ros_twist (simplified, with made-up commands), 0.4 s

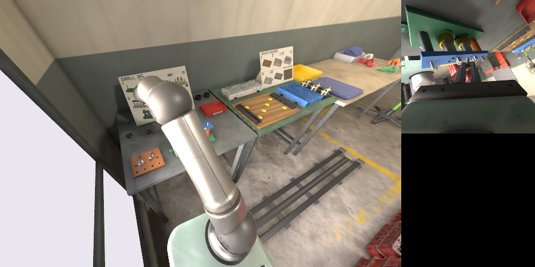R 527 8 149, -35 -68 -65, 66 -67 34, 10. Base. Head -22 46. Camera 7 120 599, 64 -26 -72, -37 -93 0

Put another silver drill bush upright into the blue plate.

twist: {linear: {x: -0.040, y: -0.115, z: 0.003}, angular: {x: 0.10, y: 0.89, z: 0.33}}
gripper: {position: 0.000}
cmd_vel: {linear: {x: 0.000, y: 0.000}, angular: {z: 0.000}}
head: {pan: 0.00, tilt: 0.00}
